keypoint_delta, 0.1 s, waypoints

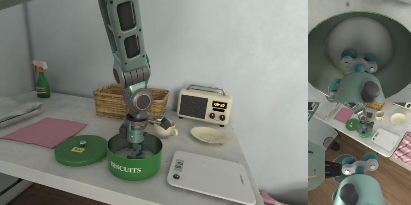R 127 -101 120, -37 72 58, 85 1 52, 40. L -36 328 484, 0 100 0, -29 0 -96, 40. Camera 349, 2 29 96, 100 -8 0

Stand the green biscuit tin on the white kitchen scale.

R500500499 L498517499513501538489501462
